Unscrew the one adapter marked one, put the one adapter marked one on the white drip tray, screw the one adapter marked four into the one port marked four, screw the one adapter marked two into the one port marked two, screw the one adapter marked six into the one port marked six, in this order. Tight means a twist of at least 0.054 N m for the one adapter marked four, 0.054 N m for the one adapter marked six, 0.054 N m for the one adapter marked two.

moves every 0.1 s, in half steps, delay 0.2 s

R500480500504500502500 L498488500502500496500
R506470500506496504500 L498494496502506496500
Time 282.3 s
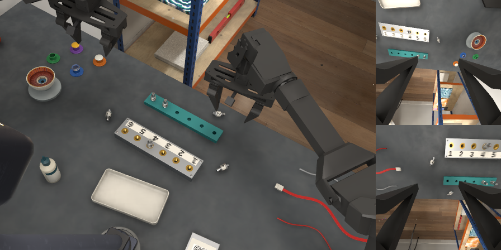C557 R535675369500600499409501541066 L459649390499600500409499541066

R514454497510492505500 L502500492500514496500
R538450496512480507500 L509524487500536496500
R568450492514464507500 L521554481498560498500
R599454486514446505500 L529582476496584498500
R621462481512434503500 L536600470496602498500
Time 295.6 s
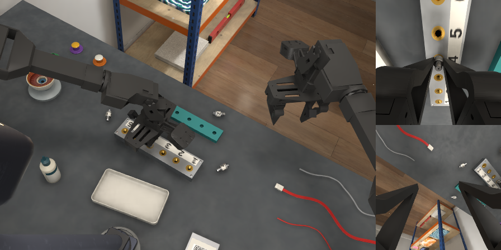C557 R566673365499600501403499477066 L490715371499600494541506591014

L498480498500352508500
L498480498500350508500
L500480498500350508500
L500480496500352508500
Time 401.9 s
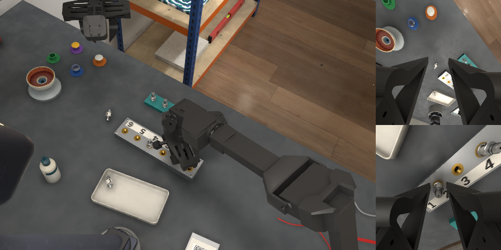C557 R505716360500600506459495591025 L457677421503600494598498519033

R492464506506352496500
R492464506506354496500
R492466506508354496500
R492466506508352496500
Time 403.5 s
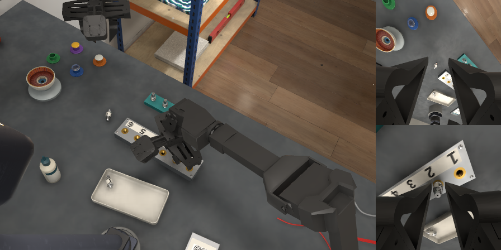C557 R505715360500600506565504424021 L457677421503600494598498519033

R492466506508352496500
R490466507508352496500
R490466507508360496489
R491466509508396498500
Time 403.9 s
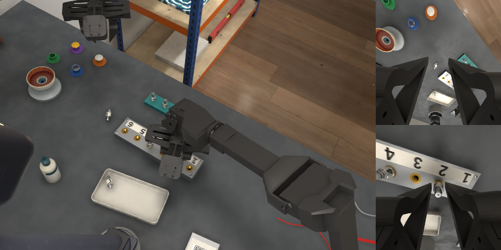C557 R505715360500600506600500497021 L457677421503600494598498519033

R491466509506446502500
R490468507506520508500
R490468507505582512500
R492468506505624514500
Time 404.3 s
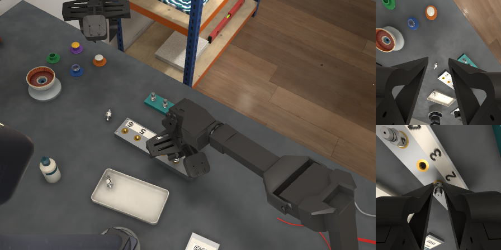C557 R505715360501600506588497548015 L457677421503600494598498519033

R492466506505640516490
R492466506505646516500
R492468506505648516500
R492468506505648516504
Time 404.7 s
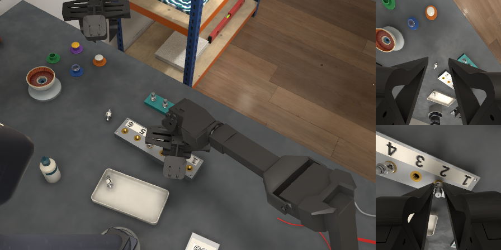C557 R505715360500600506599500485014 L457677421503600494598498519033

R492468506505648516500
R492468506503648516500
R492468506503648516500
R492468506503648516500
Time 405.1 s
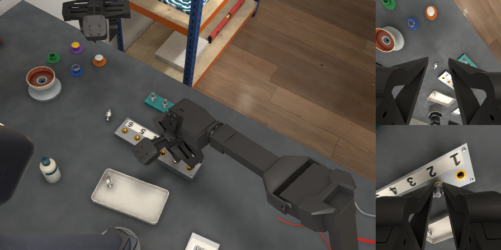C557 R505715360500600506564504423013 L457677421503600494598498519033

R492468506503648516500
R492468506503648516500
R494468506503648516500
R492468506503650516500
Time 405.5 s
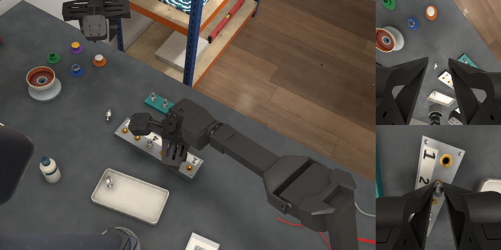C557 R505715360500600506476506403013 L457677421503600494598498519033

R492468504503650516500
R492468504503650516500
R492468504503648516500
R492468504503648516500
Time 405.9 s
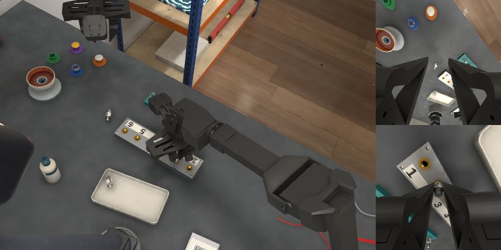C557 R505715360500600506412503453013 L457677421503600494598498519033

R492468506503648516500
R492468506505648516500
R492468506505648516500
R492468506505648516500
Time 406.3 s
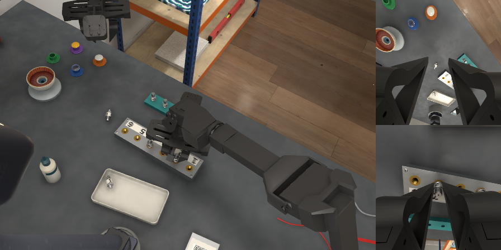C557 R505715361500600506406498533013 L457677421503600494598498519033

R492468504505648516500
R492468504505648516500
R492468504505648516500
R492468506505648516500
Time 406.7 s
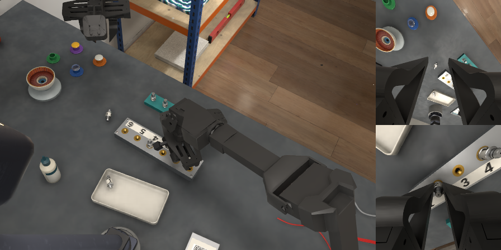C557 R505715360501600506462495592013 L457677421503600494598498519033

R492468506505640516500
R492468506505602514500
hold
hold
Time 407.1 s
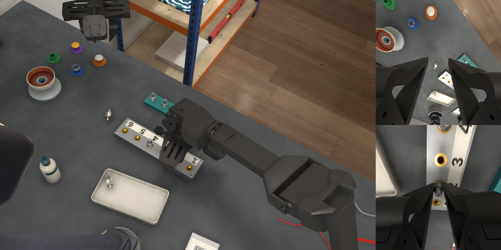C557 R505715360501600506541494591013 L457677421503600494598498519033

hold
R492470506506458504512
R493470508506410500500
R493470508508370498500
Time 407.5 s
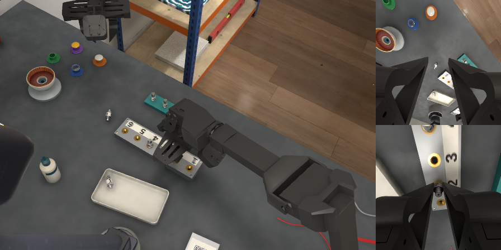C557 R505715360501600506554495584013 L457677421503600494598498519033

R492470506508358496500
R490470507508354496500
R492470504508354496500
R492472504508352496500
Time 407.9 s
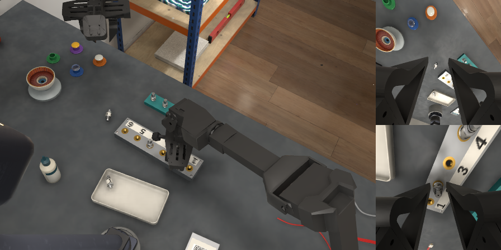C557 R505715361500600506489494599025 L457677421503600494598498519033

R492472504506354496500
R494470502506354494500
R494470502506354494500
R494470504506352494500
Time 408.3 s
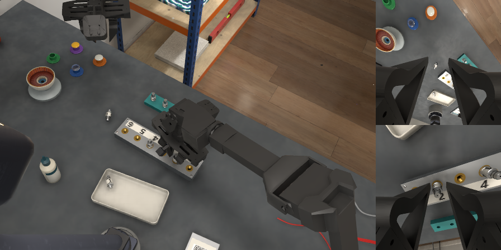C557 R505715361500600506426495567025 L457677421503600494598498519033

R494470504506352494500
R494470504508352494500
R492470504508354494500
R492470504508354496500
